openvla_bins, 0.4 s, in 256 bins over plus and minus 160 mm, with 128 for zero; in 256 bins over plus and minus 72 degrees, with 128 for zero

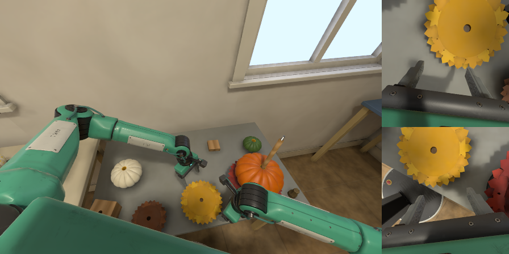R 142 325 615, -18 55 81, 65 -55 52, 82. L 1 240 740, 19 78 60, -65 56 -52, 82. Base. Camera 792, 0 -69 -72

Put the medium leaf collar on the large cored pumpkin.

124 153 144 127 128 127 190 104 142 124 128 127 127 190 128 128 128
